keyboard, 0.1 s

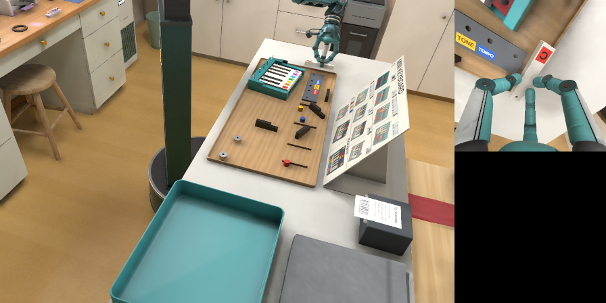R 457 737 1470, 0 100 -5, 30 4 95, 19, tips 0 -25 152, 12 7 149, -12 7 149. Base. Camera 1575, 5 65 76, 100 -7 0

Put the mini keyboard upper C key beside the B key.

> r3 x15
